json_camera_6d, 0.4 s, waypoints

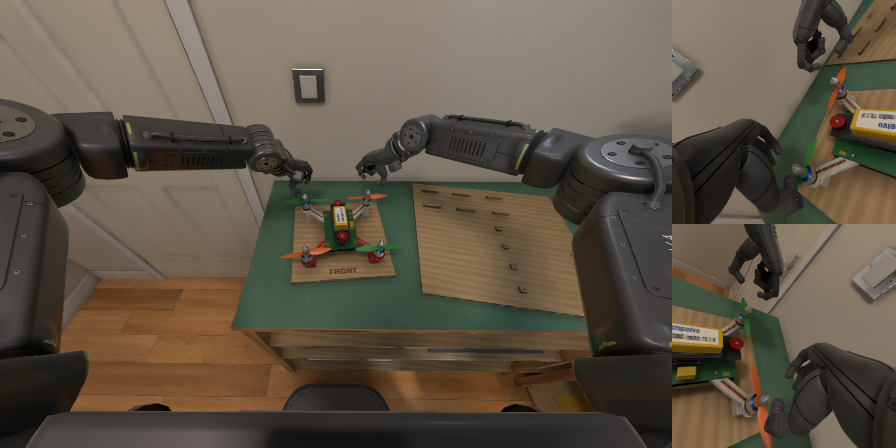R 98 -121 643, 0 64 77, -76 -50 41, 18, tips 14 18 90, 14 61 92, 6 36 62, -8 34 55, -18 33 50. L -93 -98 627, 1 64 77, -43 69 -57, 18, tips 14 -18 90, 14 -60 91, 5 -37 62, -8 -33 56, -18 -33 50. Base. Head 0 50. Camera 565, 0 -64 -77
{"right": {"position": [0.098, -0.121, 0.643], "rotation": [-0.648, 0.586, -0.486, -0.761, -0.500, 0.413], "gripper": 0.018, "thumb": [0.014, 0.018, 0.090], "index": [0.014, 0.061, 0.092], "middle": [0.006, 0.036, 0.062], "ring": [-0.008, 0.034, 0.055], "little": [-0.018, 0.033, 0.050]}, "left": {"position": [-0.093, -0.098, 0.627], "rotation": [0.900, 0.330, -0.283, -0.435, 0.694, -0.574], "gripper": 0.018, "thumb": [0.014, -0.018, 0.090], "index": [0.014, -0.060, 0.091], "middle": [0.005, -0.037, 0.062], "ring": [-0.008, -0.033, 0.056], "little": [-0.018, -0.033, 0.050]}, "base": [0.000, 0.000, 0.000], "head": [0.002, 0.871]}

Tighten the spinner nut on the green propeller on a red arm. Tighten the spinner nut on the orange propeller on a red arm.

{"right": {"position": [0.102, -0.090, 0.606], "rotation": [-0.230, 0.749, -0.621, -0.973, -0.177, 0.146], "gripper": 0.017, "thumb": [0.014, 0.018, 0.090], "index": [0.014, 0.061, 0.092], "middle": [0.006, 0.037, 0.061], "ring": [-0.008, 0.034, 0.055], "little": [-0.018, 0.033, 0.050]}, "left": {"position": [-0.082, -0.010, 0.540], "rotation": [1.000, -0.011, 0.008, 0.013, 0.769, -0.639], "gripper": 0.017, "thumb": [0.014, -0.018, 0.090], "index": [0.014, -0.060, 0.091], "middle": [0.005, -0.037, 0.062], "ring": [-0.008, -0.033, 0.056], "little": [-0.017, -0.033, 0.050]}, "base": [0.000, 0.000, 0.000], "head": [0.001, 0.871]}
